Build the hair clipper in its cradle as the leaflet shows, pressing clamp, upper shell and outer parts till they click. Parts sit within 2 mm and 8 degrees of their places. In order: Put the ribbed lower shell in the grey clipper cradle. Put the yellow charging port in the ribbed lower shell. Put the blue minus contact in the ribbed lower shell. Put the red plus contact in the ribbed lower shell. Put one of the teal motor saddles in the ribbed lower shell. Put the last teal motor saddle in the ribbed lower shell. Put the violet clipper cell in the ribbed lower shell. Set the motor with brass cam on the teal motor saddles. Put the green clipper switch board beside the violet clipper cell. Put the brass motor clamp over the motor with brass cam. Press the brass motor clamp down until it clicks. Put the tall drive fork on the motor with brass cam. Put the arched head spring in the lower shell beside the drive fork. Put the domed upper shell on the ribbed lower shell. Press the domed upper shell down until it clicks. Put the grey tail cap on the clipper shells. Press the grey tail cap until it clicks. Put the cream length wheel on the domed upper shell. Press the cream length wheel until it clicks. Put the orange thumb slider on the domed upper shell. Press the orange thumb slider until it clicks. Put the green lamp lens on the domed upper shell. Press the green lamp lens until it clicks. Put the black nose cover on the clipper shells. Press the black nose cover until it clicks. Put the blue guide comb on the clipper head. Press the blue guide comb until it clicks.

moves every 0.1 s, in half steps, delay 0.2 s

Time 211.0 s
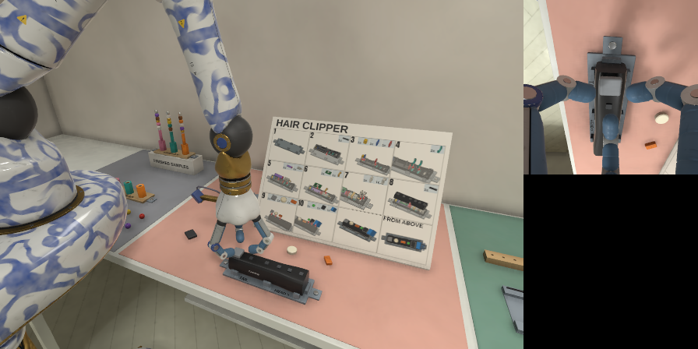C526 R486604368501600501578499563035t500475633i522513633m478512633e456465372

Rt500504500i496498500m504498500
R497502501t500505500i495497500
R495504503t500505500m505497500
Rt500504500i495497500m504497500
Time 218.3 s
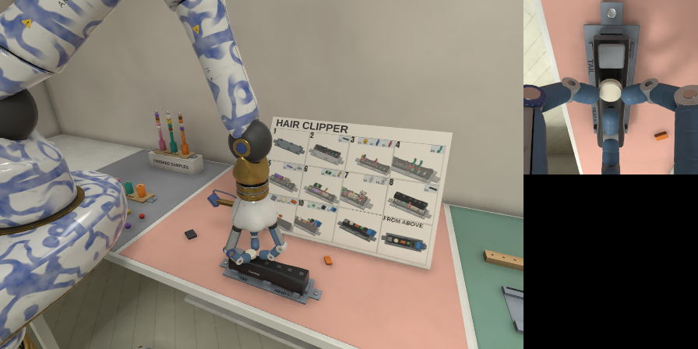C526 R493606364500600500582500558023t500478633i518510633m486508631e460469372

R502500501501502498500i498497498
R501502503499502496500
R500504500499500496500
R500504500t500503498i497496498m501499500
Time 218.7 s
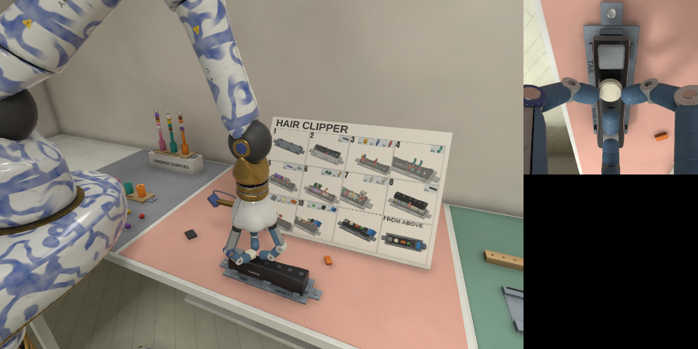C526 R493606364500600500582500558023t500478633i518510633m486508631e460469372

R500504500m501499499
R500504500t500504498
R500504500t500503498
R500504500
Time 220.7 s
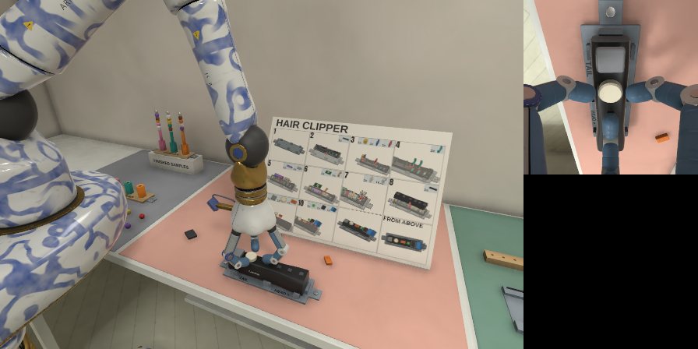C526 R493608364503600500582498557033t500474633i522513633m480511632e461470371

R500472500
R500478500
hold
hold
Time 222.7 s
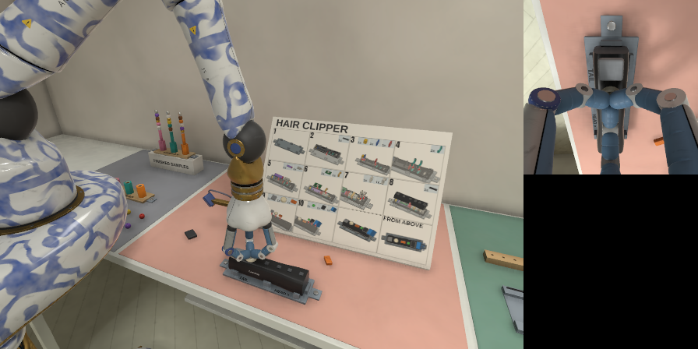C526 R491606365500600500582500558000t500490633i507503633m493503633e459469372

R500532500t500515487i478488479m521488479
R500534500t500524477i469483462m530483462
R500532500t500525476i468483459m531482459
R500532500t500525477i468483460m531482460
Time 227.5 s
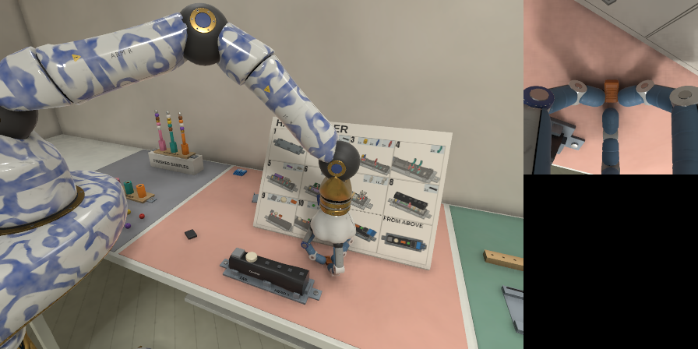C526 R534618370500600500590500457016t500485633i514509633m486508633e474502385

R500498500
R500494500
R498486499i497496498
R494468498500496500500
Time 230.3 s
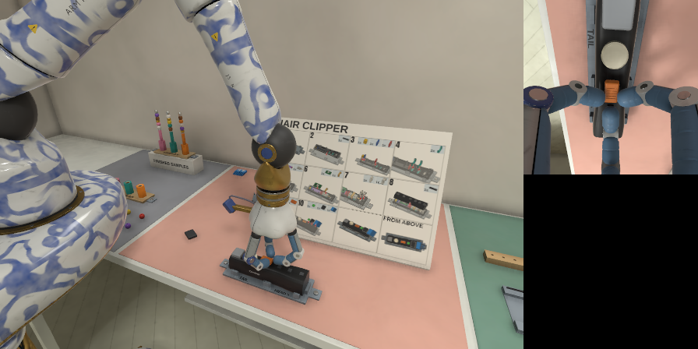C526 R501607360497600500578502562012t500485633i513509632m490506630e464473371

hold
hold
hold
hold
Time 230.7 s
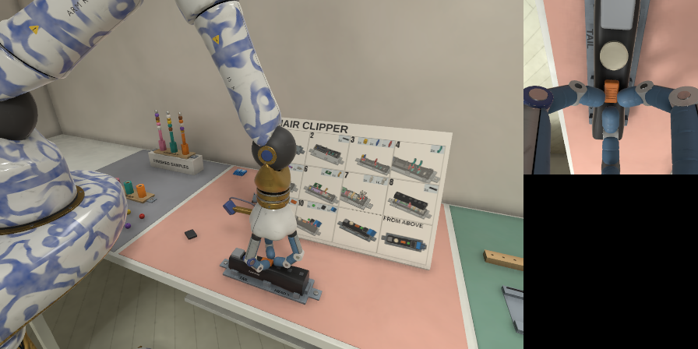C526 R502608360498600500578502562012t500485633i513509632m490506630e464474371

hold
hold
hold
Rt500502498i498497498
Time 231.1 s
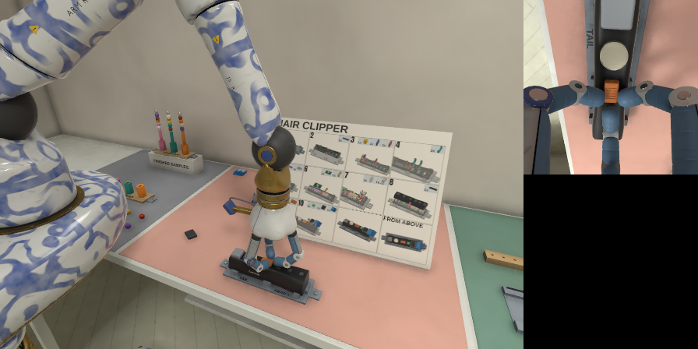C526 R501608360498600500578502562012t500485633i513509632m490506630e464474371

Rt500501500i500499500
Rt500499500i501500500m499500500
Rt500498500i502501500m498501500
Rt500497500i502502500m497502500
Rt500496500i503502500m496502501
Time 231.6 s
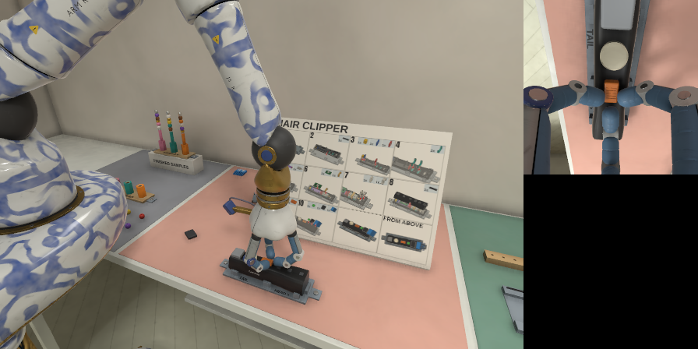C526 R501608360498600500578502562013t500484633i514509632m490506630e464474371

Ri502501500m496503502
Rt500499500m496502502
R500494500m497502502
R500482500
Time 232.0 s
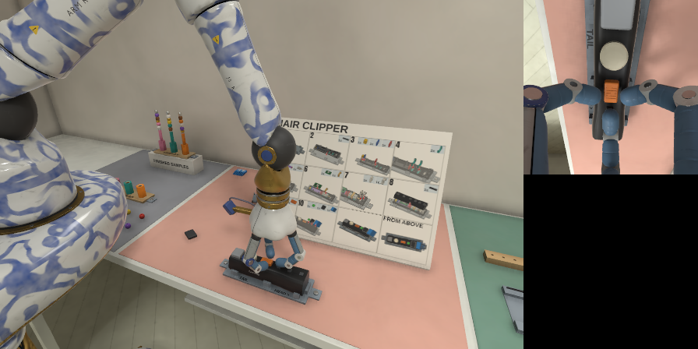C526 R501608360498600500578502562021t500480633i516510632m486508631e464474371

R500478500
R500486500
hold
hold
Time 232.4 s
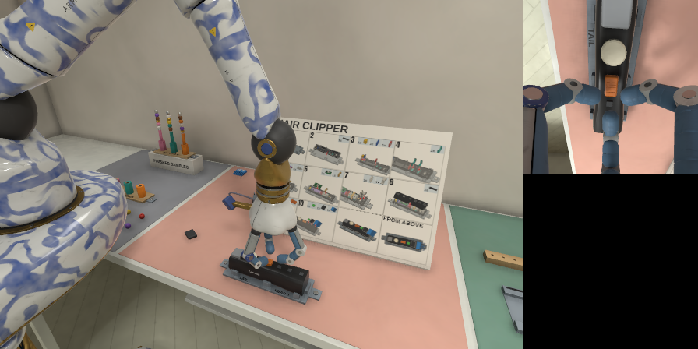C526 R501605360498600500578502562023t500480633i517510632m484510632e463472371

R496500501t500502500i499499500m501499500
R493502502501500498500t500505500i496497500m504498500
R492502504t500505500
R491502503501500498500t500505500i496497500m504498500
R492502504501500498500t500504500i496497500m504498500
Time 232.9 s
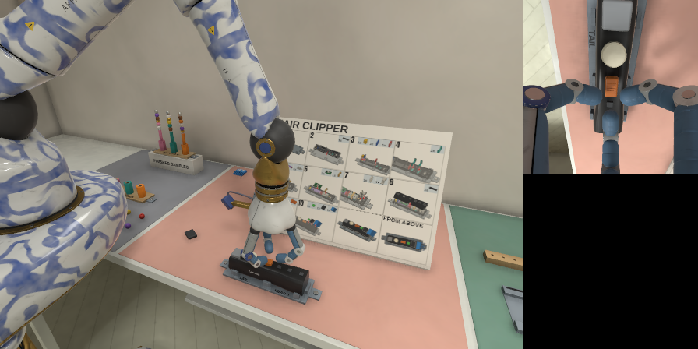C526 R501605361498600500578502562020t500482633i516509633m484509632e462472371

R493502502t500504500i496497500m504498500
R495508503t500504500i496498500m504498500
R497512501t500505500i495498500m504497500
R500516500t500505500i495498500m504497500
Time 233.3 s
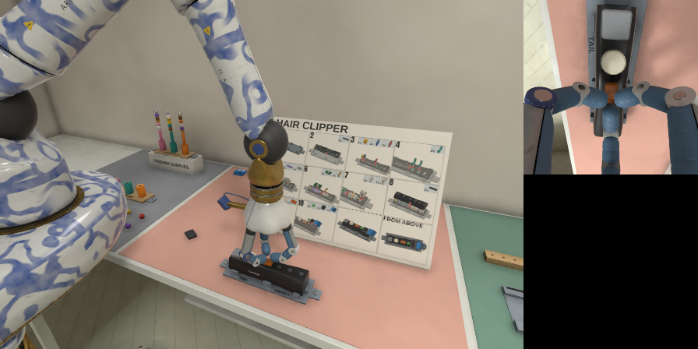C526 R499605361499600500578500562008t500488633i511506633m489506632e462471371

R501518498t500505500i496497500m504497500
R500524500i496498500m504498500
R500530500t500510492i486492488m514492488
R500534500t500520482i475485472m525485472
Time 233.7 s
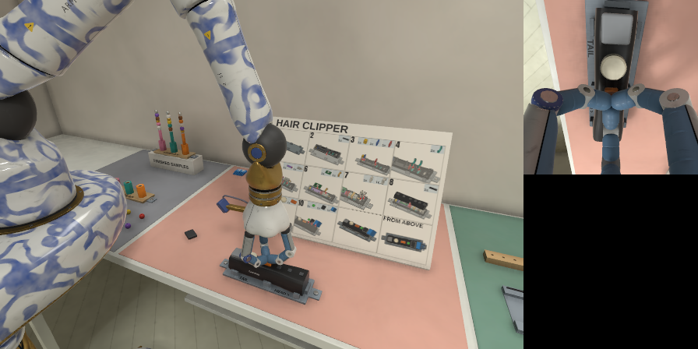C526 R499607361500600500578500562000t500493632i507505632m493505632e463472370

R500536500t500526472i469481455m531482456
Rt500525477i470482461m530482462
hold
hold
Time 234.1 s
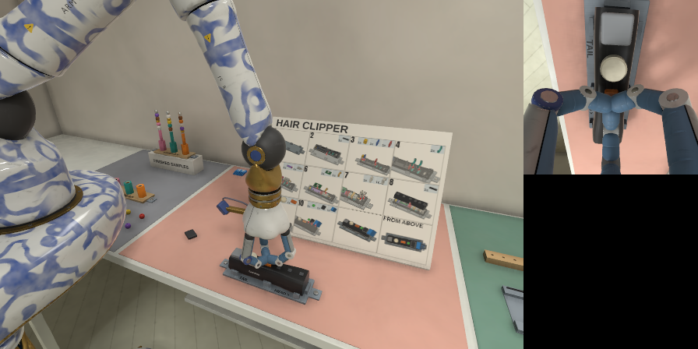C526 R499608361500600501578500562000t500495629i506504629m494504629e464473370

R500514500t500490503i507504503m493504503
R499496502t500485504i511506503m489506503
R491480514
R480464529500498500500t500490502i509505502
R464466560500494500500t500497500i504502501
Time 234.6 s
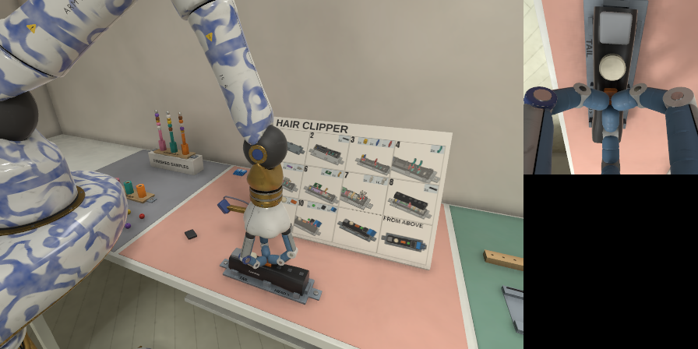C526 R499607362499600500578500562011t500485632i511507631m489507631e463472370

R449478589500490500500
R438486608500488500500
R434488615500488500500e443484574
R437490618500486500500e440490575
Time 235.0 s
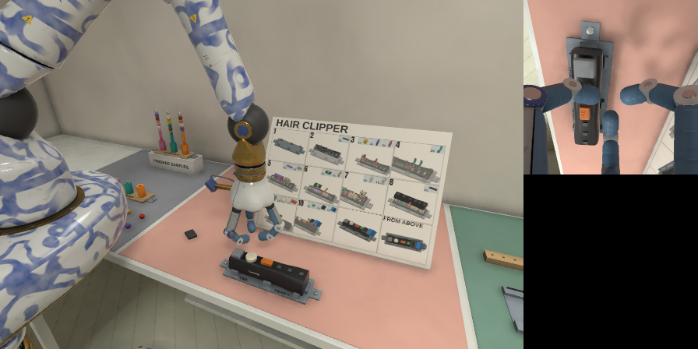C526 R490601377500600500575500566024t500480633i517510633m483510632e455466377

R442492622499486502500
R450492625499486502500
R459494628502484501500
R479498632502484501500
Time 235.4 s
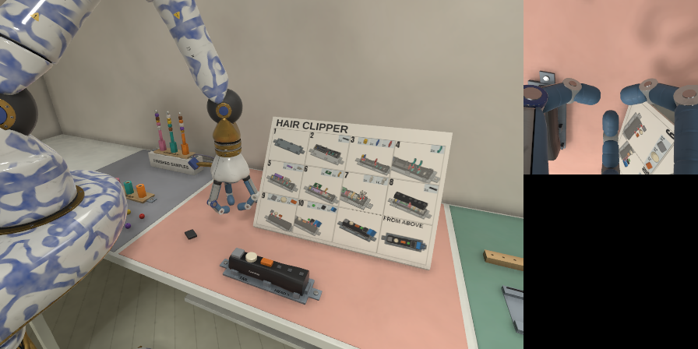C526 R479599399500600500569500572024t500480633i517510633m483510632e442464393

R498504632502484501500
R519508632500482500500
R534510630502480501500
R550514625502482501500
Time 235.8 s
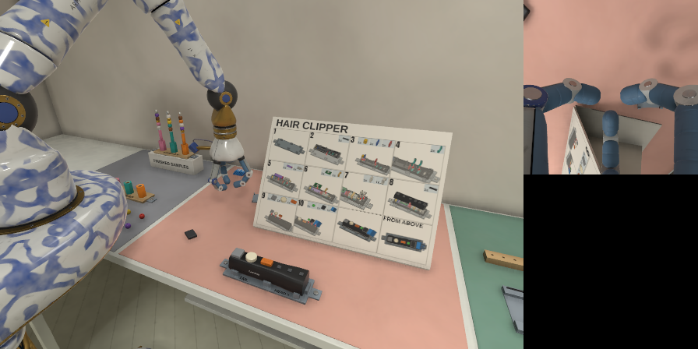C526 R474598426500600499560501580024t500480633i517510633m483510632e433468407

R561518618503482499500
R569520612503482499500
R570522602503484499500
R566524584503488499500
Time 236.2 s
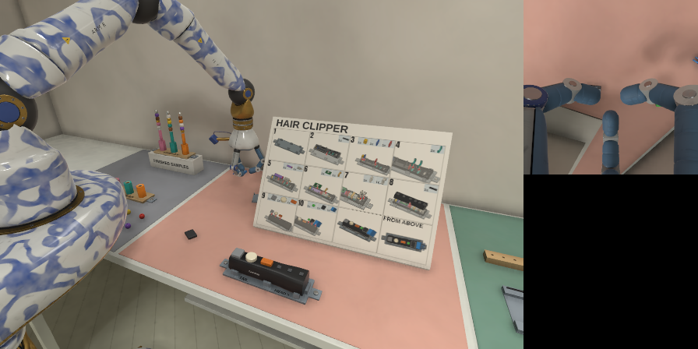C526 R483601454499600499549502587024t500480633i517510633m483510632e436484418

R556526568503490499500
R539528544504492499500
R524528522
R515518507
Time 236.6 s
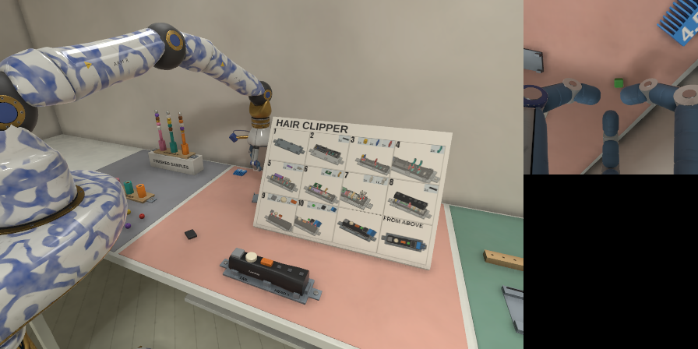C526 R496606473499600498540502592024t500480633i517510633m483510632e444507423

hold
R502500501
hold
R500502500t500501500i499500500
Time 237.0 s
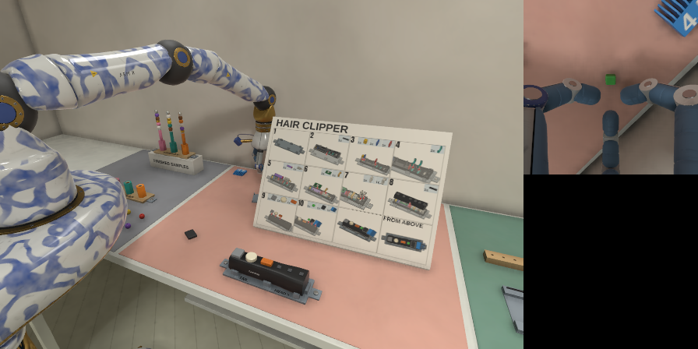C526 R499610476499600500538501592024t500480633i517510633m483510632e447516422

R503516499501498498500
R504532499501496498500
R503536499
R502530501
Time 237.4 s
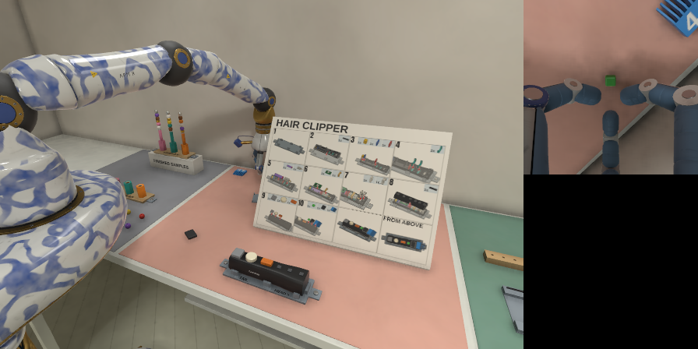C526 R500612476500600500537500593023t500480633i517510633m483510632e447516422

R500520500
R500512500
R501506498
hold
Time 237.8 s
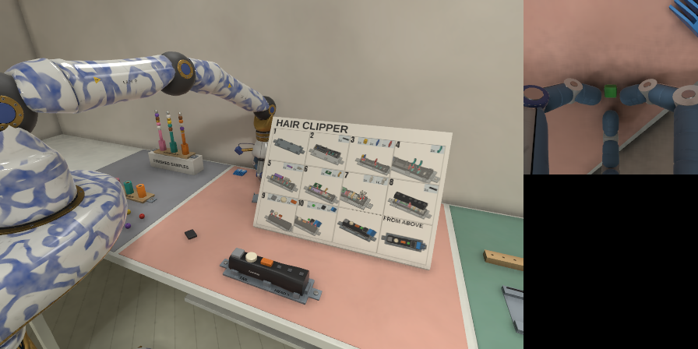C526 R500618476500600500536500593023t500481633i516510633m483510632e448522422

R500500500
R500500500
Rt500503500i498498500m502499500
Rt500505500i496497500m504498500
hold
Rt500501499i498499499m502499499
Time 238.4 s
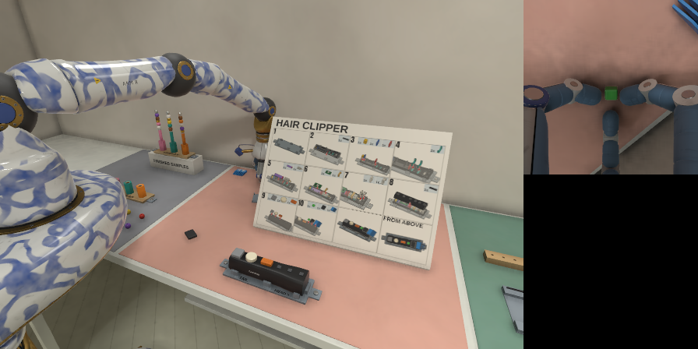C526 R500619476500600500536500593022t500481633i516509633m483510632e448522422

Rt500502498i496498497m504498497
hold
Rt500503499i496497498
R500494500
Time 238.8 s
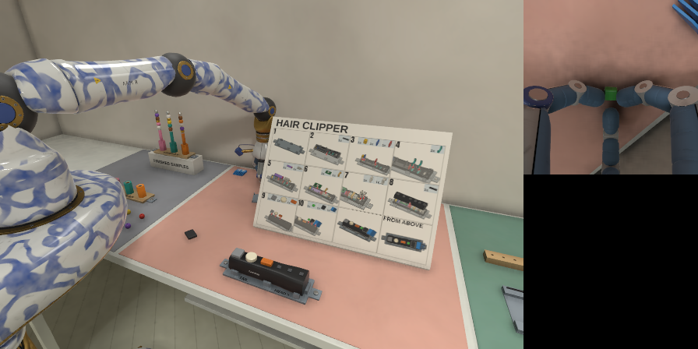C526 R500619476500600500536500593015t500484632i513508633m487508632e448522422

R499488497i497496498m501499500
R491472489t500503498m501499500
R480458477t500504498i497495497
R462450454500504500500e463392503
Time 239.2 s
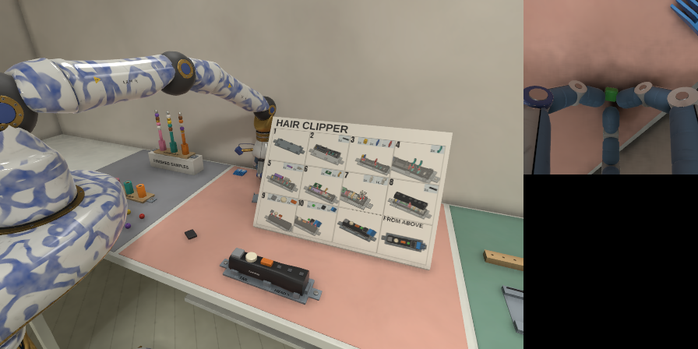C526 R500618476500600500536499593012t500485632i512508632m490506630e448521422

R446448432498506499500
R435450414498508499500
R430456402497510501500
R431464392497512501500
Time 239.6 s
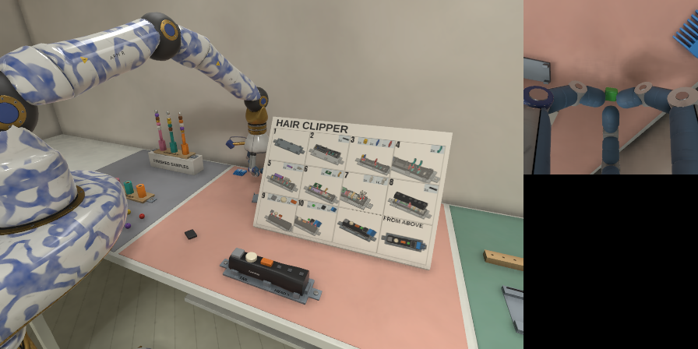C526 R492608466501600501539499592011t500485632i512508632m490505630e441499422

R439472388497512501500
R450480381497514501500
R463486373497516501500
R485492369497518501500
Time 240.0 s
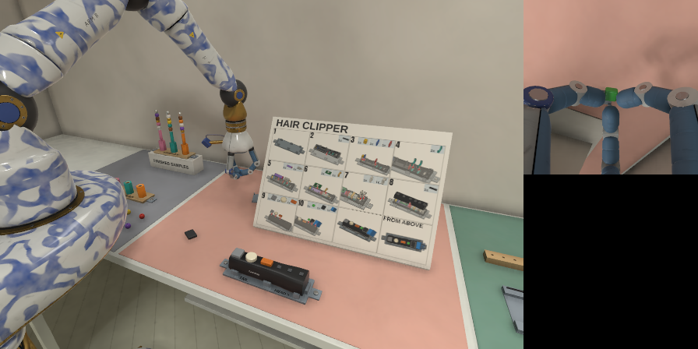C526 R478600445501600501546499589011t500485632i512508632m490505630e433476413

R506496370499518502500
R528500372499520502500i498494497
R543504377497520501500
R553506380497520501500
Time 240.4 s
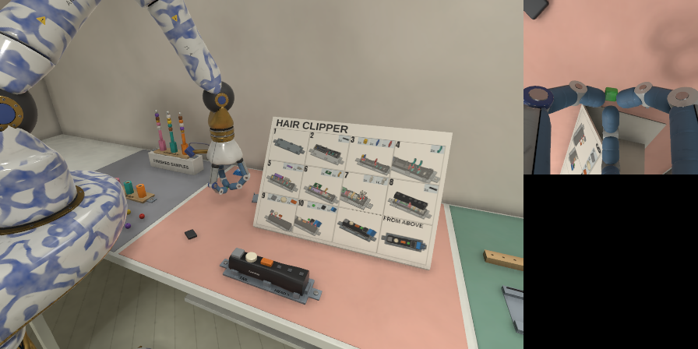C526 R474598417501600501556499583011t500485632i512508632m491505630e436465400

R560506383497520501500e550506449
R566506385498520499500e551512451
R569506390498520499500e550516449
R570508392500520500500e550520449
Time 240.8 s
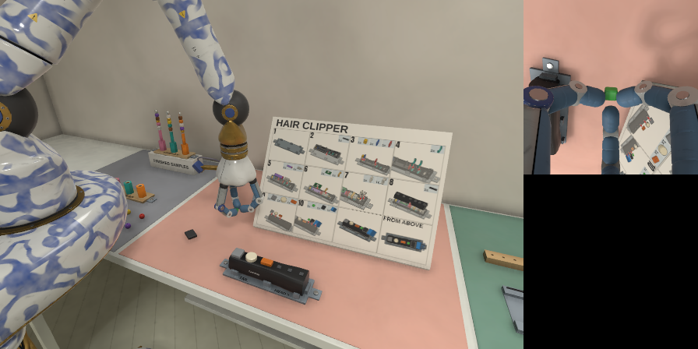C526 R485599392500600500568500573011t500485633i513508633m491505630e447464388

R568510398500518500500e547526452
R559512414498516499500e541526458
R547514431498514499500e534526467
R531518455e528522477
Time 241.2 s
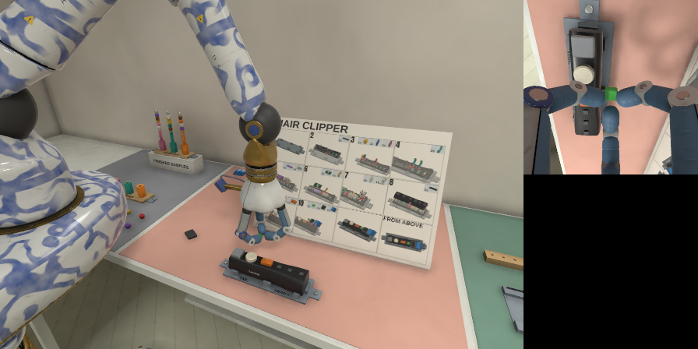C526 R499601369500600501578500563012t500485633i513508633m491505630e458468376

R519522474501504498500e521520486
R507514490e510512495
Re503504499
R500500500
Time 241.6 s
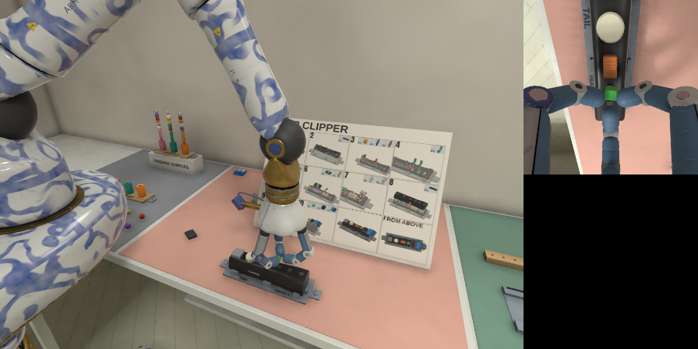C526 R506604358500600500582500558012t500485633i513508633m491505630e464474371

hold
hold
R499500502500498500500
R499500502499496502500
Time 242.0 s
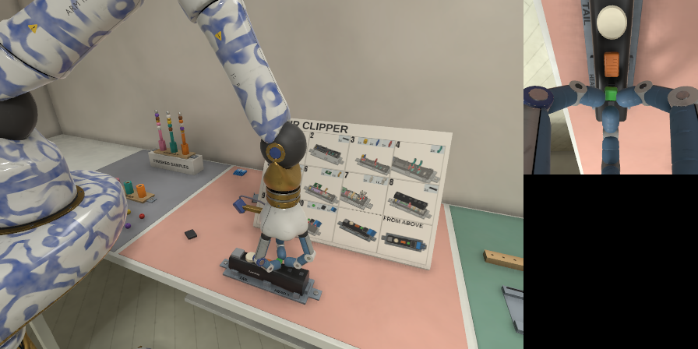C526 R507605357500600500582500557012t500485633i513508633m491505630e465474371

R500504500499496502500
R500506500
R502506501
hold
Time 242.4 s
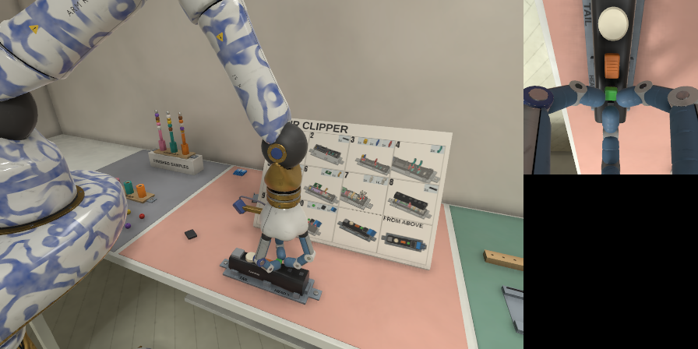C526 R507606358499600500581501559012t500485633i513508633m491505630e465475371

R500502500
R500504500
R500504500
R500504500
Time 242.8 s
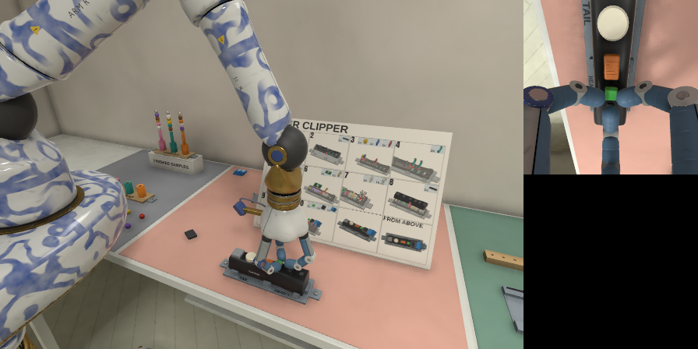C526 R507607358499600500581500559012t500485633i513508633m491505630e465475371

hold
R500502500
hold
hold
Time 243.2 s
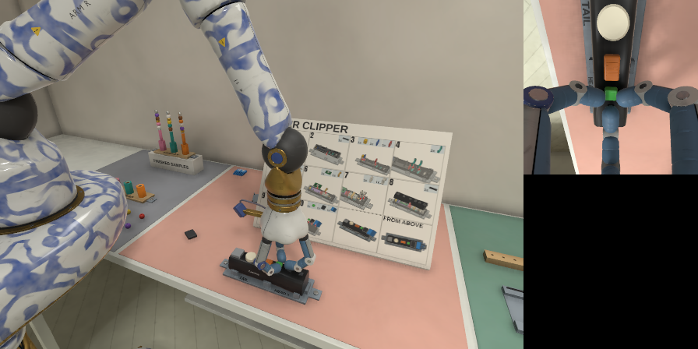C526 R507608358499600500581500559012t500485633i513508633m491505630e466476371

hold
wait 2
Rt500503498i498496498
Rt500501499i499499499
Rt500499500i501500500
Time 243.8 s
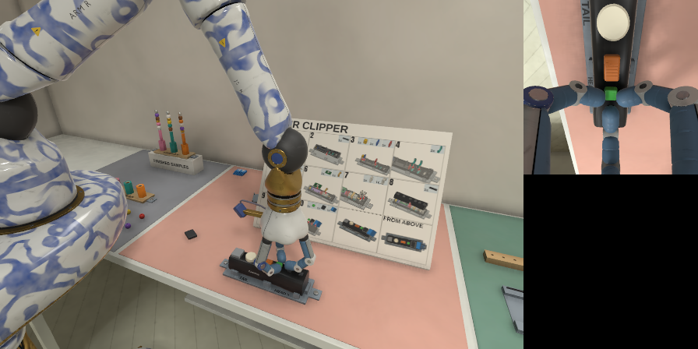C526 R507608358499600500581500559012t500485633i513508633m491505630e466476371

Rt500498500i501501500m499501500
Rt500497500i502501500m498501500
Rt500497500i503502500m497502500
Ri502501500m495503501
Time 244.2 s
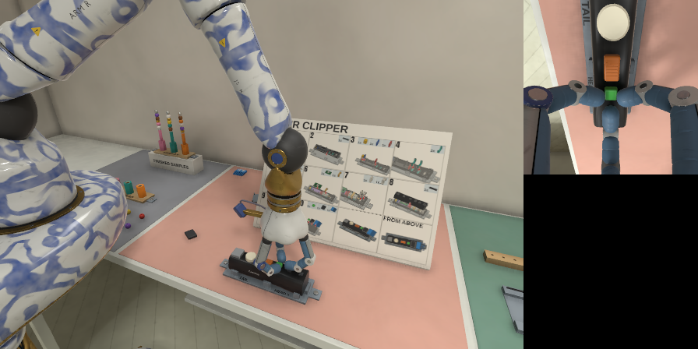C526 R507608358499600500581500559013t500484633i514508633m490506630e466476371

Rm496503502
R500496500i501500500m496502502
R500486500m498501502
R500478500
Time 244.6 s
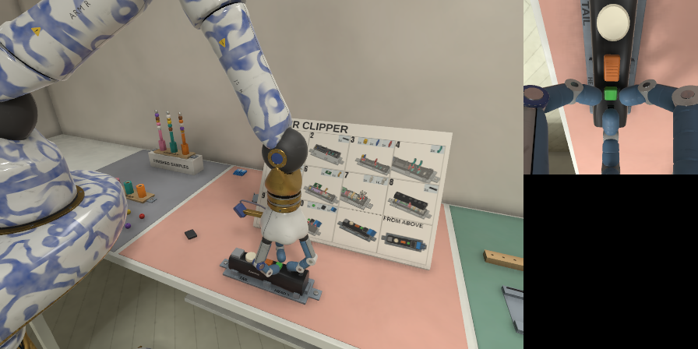C526 R507608358499600500581500559020t500481633i516510633m486508630e466476371

R500482500
hold
hold
hold
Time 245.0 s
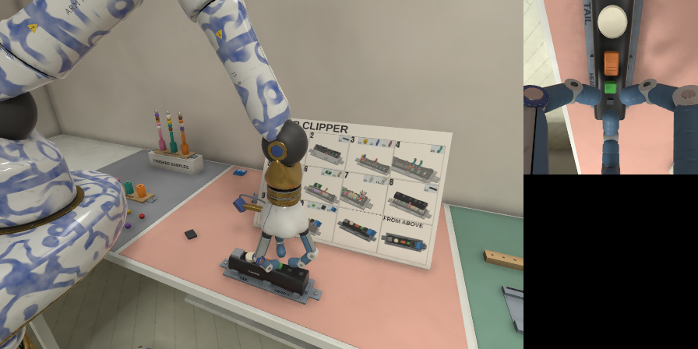C526 R507605358500600500581500559022t500481633i517509633m484509632e464474371

R497500501t500505500i496498500m504498500
R495502503
R492502504t500505500i496497500m504497500
R493502502t500504500i496497500m504497500
R495502503t500504500i496497500m504497500
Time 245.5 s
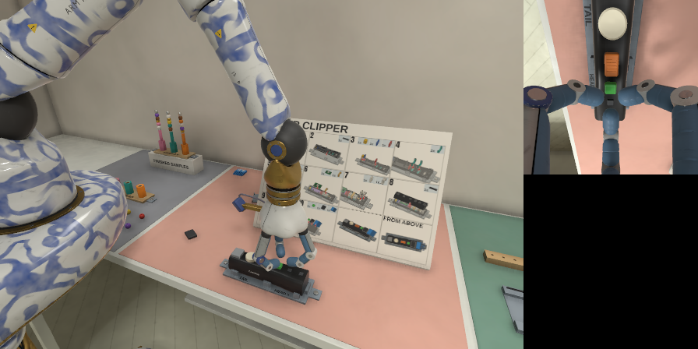C526 R507605358499600500581500559018t500483633i515509633m486508633e464474371

R495504503t500504500i495498500m504498500
R495508503t500504500i495498500m505498500
R497512501t500505500i495498500m505498500
R500516500t500505500i495497500m504497500
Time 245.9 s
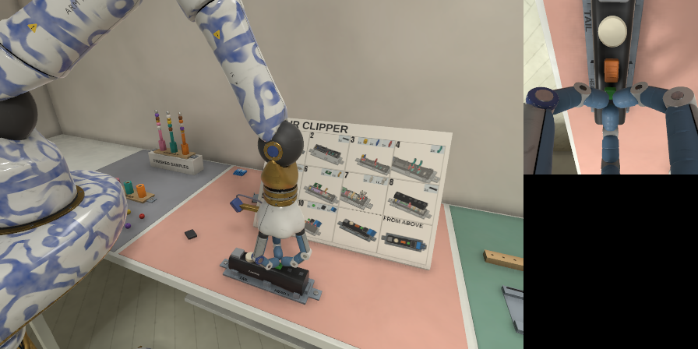C526 R505605358500600500581500559005t500489633i510505633m491505633e464474371

R500518500t500503498i495497497m505497497
R500526500t500514488i481489482m519489482
R500532500500500500500t500523477i471483464m529483464
R500532500t500527473i468482456m531482456
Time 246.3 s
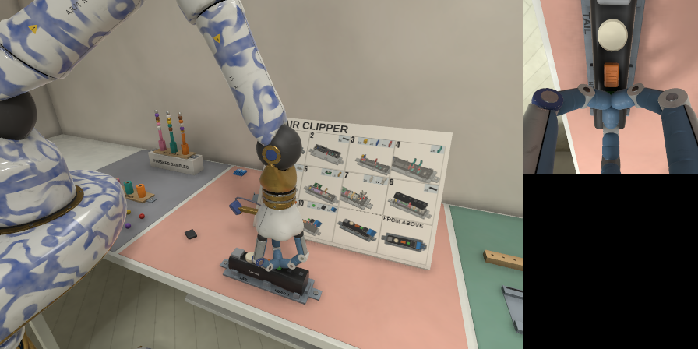C526 R505607359500600500581500559000t500492633i507504633m493504633e465475371

R499532497t500526476i469482459m531482459
Rt500525476
R504502501500500500500m531482460
hold
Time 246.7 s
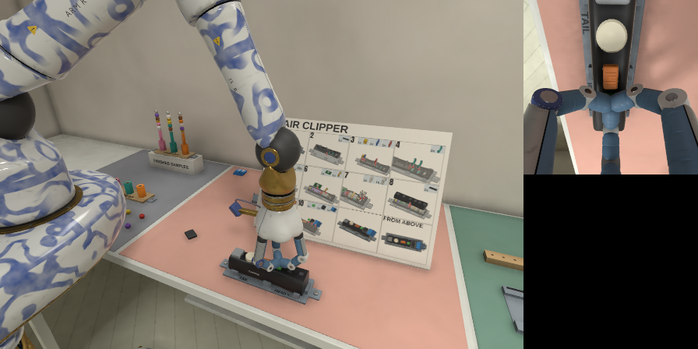C526 R505608359501600500581499559000t500494630i506503630m495503630e465475370

Rt500525474i469482457m531482457
hold
hold
hold
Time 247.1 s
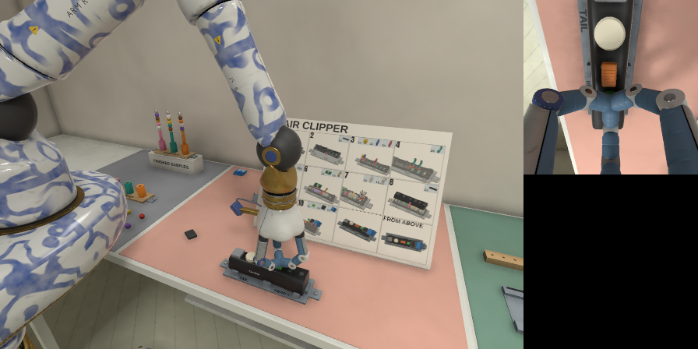C526 R506607359501600501581499559000t500494631i506503631m495503631e465475370

R499502497i469483457m530483457
R498500499t500524474
Ri470483457
R497500497499500502500t500516483i476487470m523487470
R495496496t500498496i497499492m503499492
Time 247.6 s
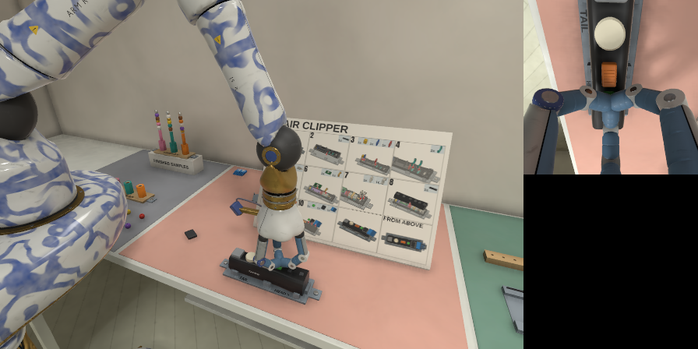C526 R506607359501600501581499559000t500495631i505503631m495503631e465474370

R489482501499500502500t500480502i517510500m483510500
R482468511499502504500t500477502i520512502m480512502
R459468529496502505500t500481504
R435478546494502506500
